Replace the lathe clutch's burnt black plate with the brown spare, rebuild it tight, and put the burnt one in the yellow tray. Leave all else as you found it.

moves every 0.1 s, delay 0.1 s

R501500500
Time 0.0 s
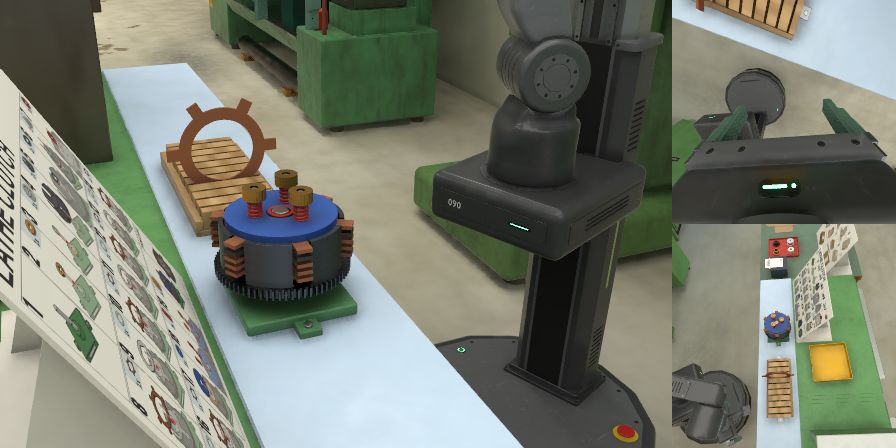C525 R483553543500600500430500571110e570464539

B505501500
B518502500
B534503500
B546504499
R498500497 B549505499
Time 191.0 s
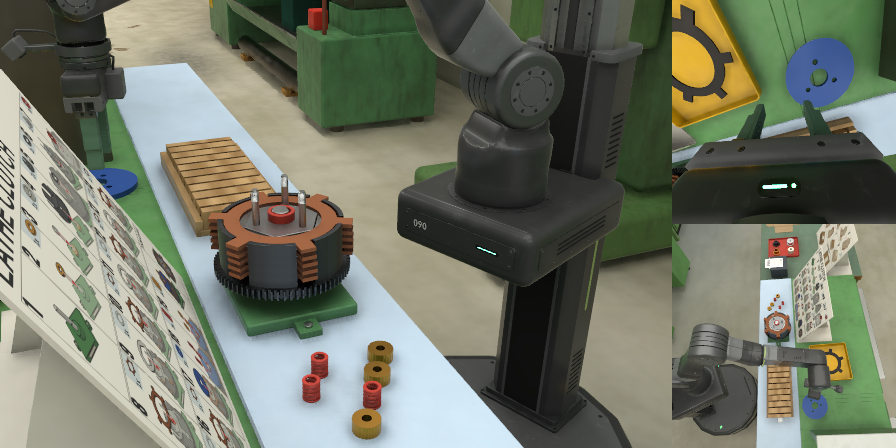C525 R421589486501600500487500599055e503488497

R484522512500512501500
R494519504
R500511500501501501500
hold
hold
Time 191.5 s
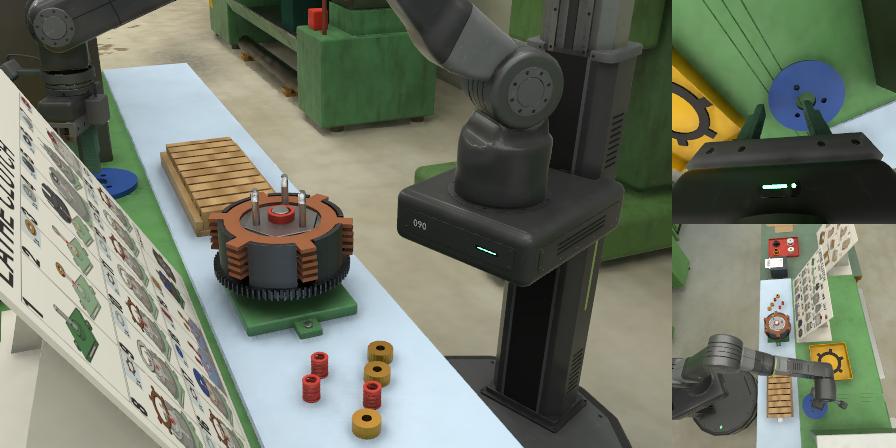C525 R413600493501600500508500600055e494496499

hold
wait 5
R502508500
R502516500
R502513499499500500500
R501504499
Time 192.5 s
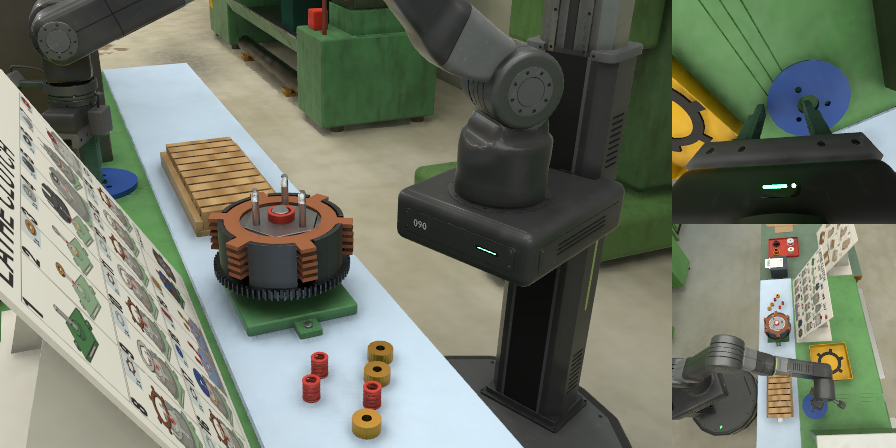C525 R413604492500600500508500600055e493498498

hold
hold
R501499500500500500460
R501499500500500500460
R501499500500500500460
R501499500500500500460
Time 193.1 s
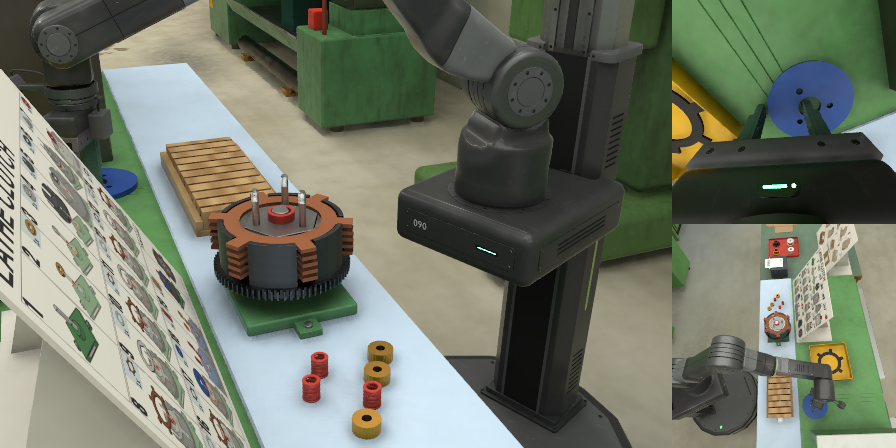C525 R413605492500600500508500600047e492498498

R501499500500500501490
R501499500500500501490
R501499500500500500490
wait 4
R501487500
R502473500
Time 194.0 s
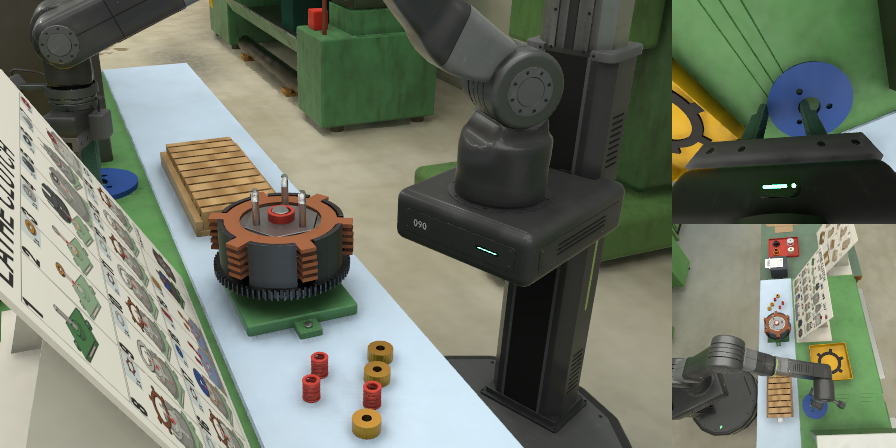C525 R413605492500600500508500600047e492498498

R504462498
R510461495
R525468485
R540476476
R550480468
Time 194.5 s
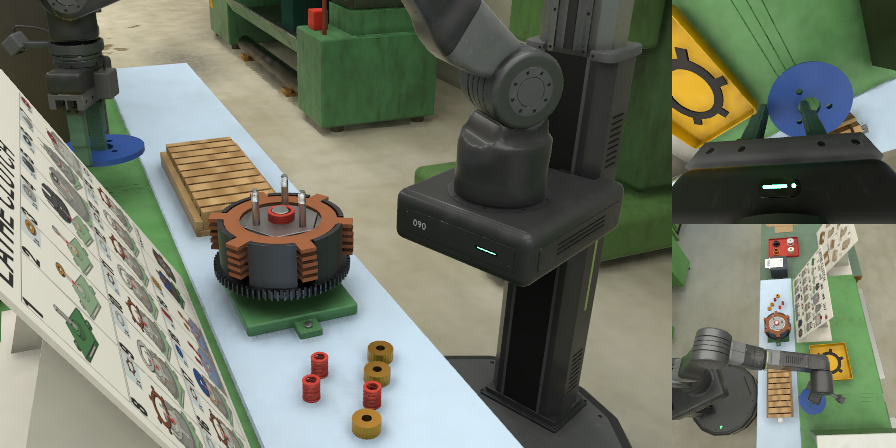C525 R420589488500600499508501600047e501490499

R553479464
R553479461
R551478460
R549478458
R548478456
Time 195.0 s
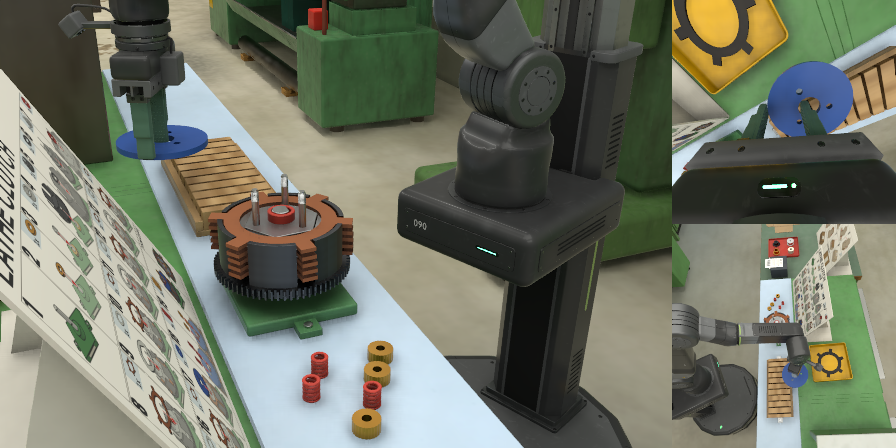C525 R444580470500600499509501600047e522477495

R546479453
R544479452
R542480451
R540481449500499500500
R537486448
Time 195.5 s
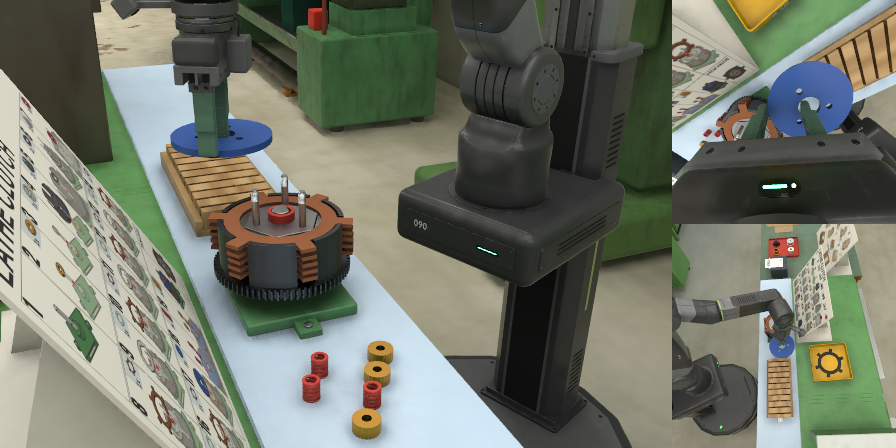C525 R468570445500600499509501600047e539471491

R533492447
R529496450
R525498456
R518502470
R510507483
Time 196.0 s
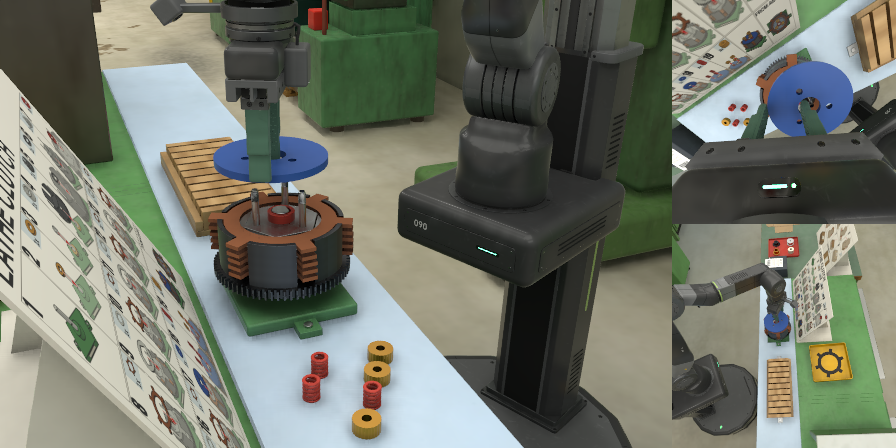C525 R485566418500600499508501600047e544473481

R504505493
hold
R500497501
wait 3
R500498502
R499498502501500500500
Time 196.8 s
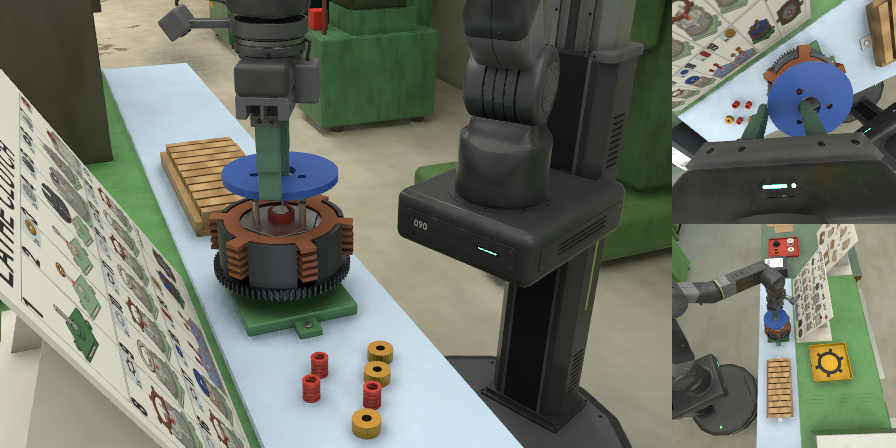C525 R487569413500600499508501600047e544474478

hold
hold
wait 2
R501499501
R502502501
R502503501
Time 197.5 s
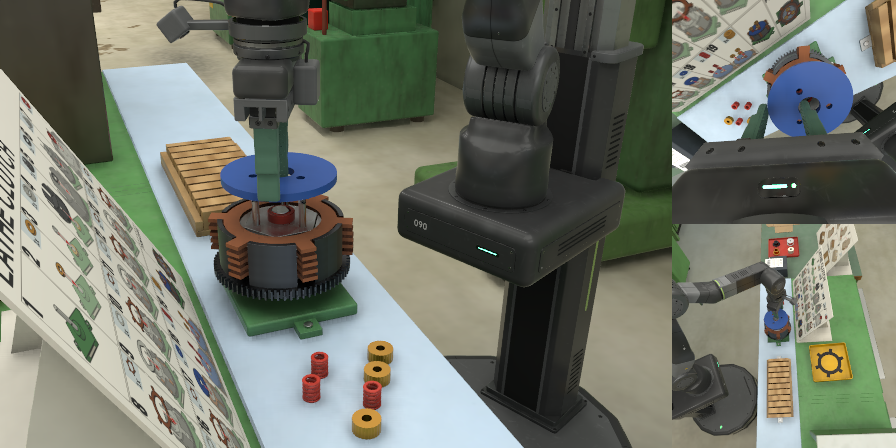C525 R487569413500600499508501600047e544475478

R501503502
R500503502
R500503501
R501503501
R501503501
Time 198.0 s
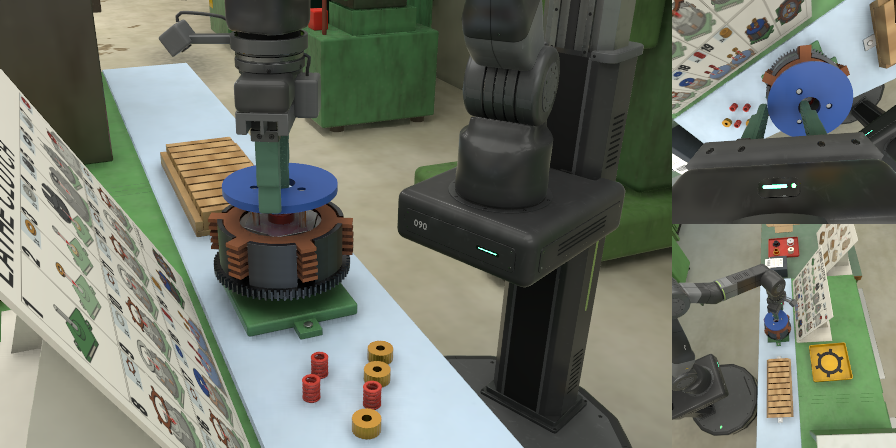C525 R487573413500600499508501600047e544475477

R501503502
R500503502
R500503501
R500503501
R501503501
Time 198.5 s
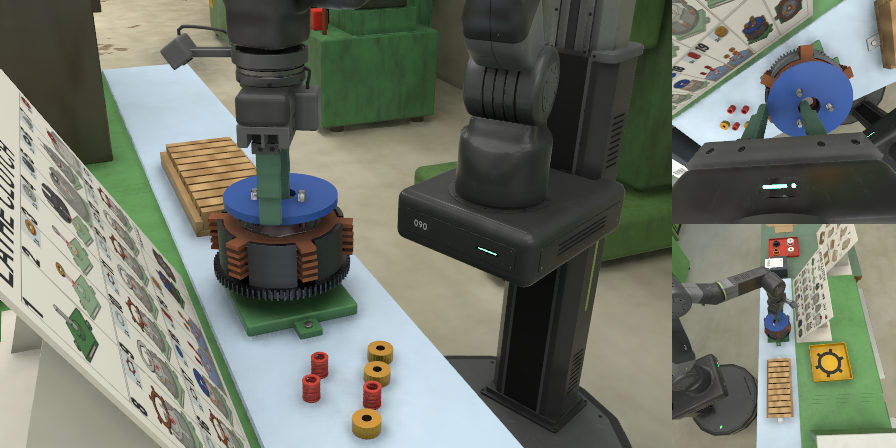C525 R487576413500600499508501600047e543476476

R501503501
R501503501
R500504502500500501510
R500502502500500501507
hold
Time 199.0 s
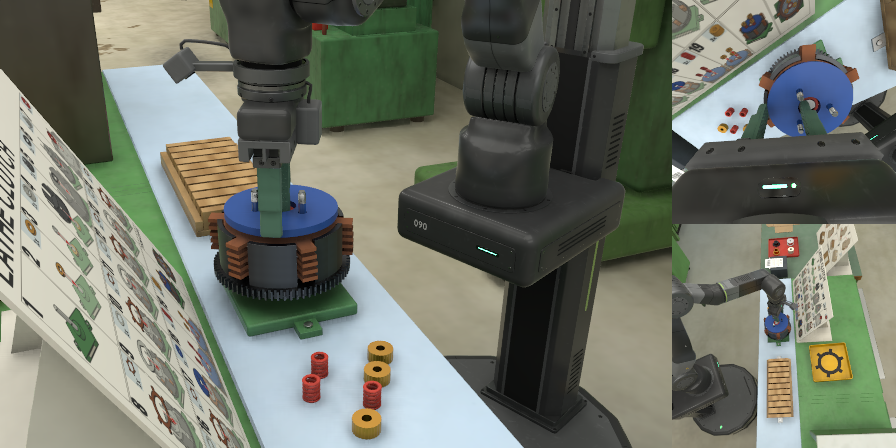C525 R487579413499600499508501600047e543476475

hold
R501500501
hold
hold
hold
hold
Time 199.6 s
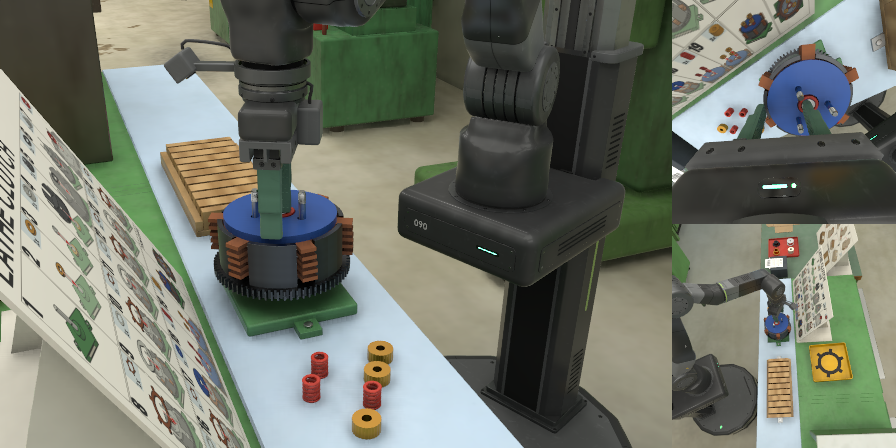C525 R488579413499600499508501600054e543476475

R500488501
R501477501
R502474499500496500500
R503479494500490500475
R506488486500478500500
R509495479500466500500
